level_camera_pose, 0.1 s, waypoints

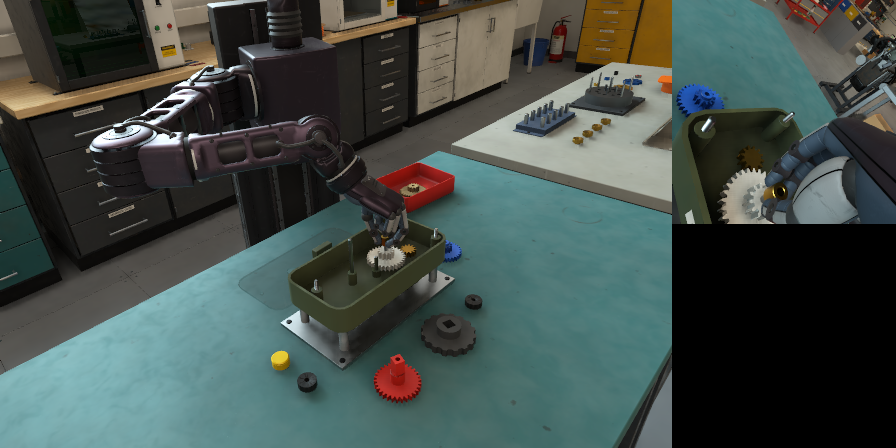R 52 417 656, 0 100 0, 98 0 -20, 6, tips 13 30 104, 21 49 105, 5 48 105, -8 36 47, -18 35 43. Camera 518, -3 51 86, 100 6 0
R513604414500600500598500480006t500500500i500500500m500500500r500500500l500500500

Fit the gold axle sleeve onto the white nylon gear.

R513604414500600500598500480000t501508497i499495498m500495498l501499501
